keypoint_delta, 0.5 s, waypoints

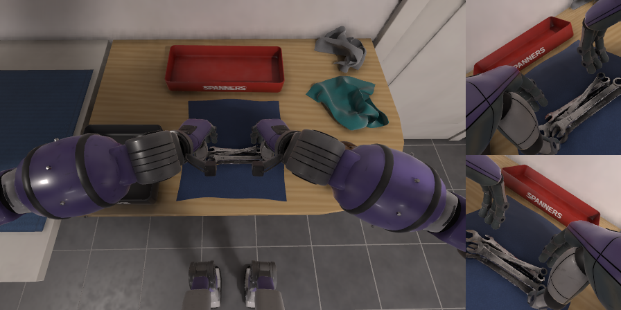R 64 507 236, -15 99 -1, -15 -1 99, 47, tips 15 16 124, 21 78 125, 4 78 125, -13 77 122. L -59 507 235, 15 99 -2, -16 1 -99, 52, tips 15 -13 124, 21 -80 126, 4 -80 125, -12 -81 121. Base. Head 0 66. Camera 559, 0 91 41, 100 0 0

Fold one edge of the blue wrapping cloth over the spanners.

R513515428501501518514500491t500506500i500493500m500491500r500493500 L483515430500502526485501487t500490500i500511500m500511500r500511500 B500500500 E500499
